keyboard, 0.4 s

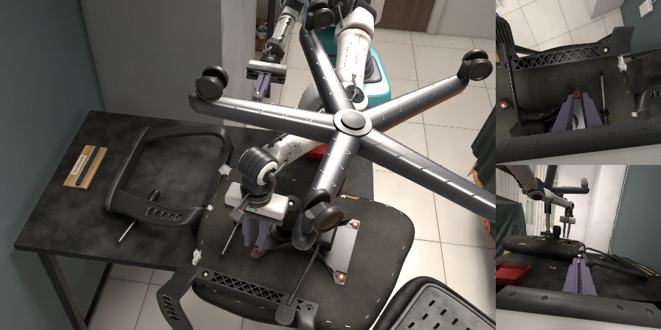R 48 998 1271, -23 0 -97, -97 0 23, 4. L 35 983 709, 1 100 2, -94 0 34, 23. Base. Camera 1845, 1 72 70, 100 -2 0

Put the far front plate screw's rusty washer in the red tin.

R> x4 L> d2 f3 s5
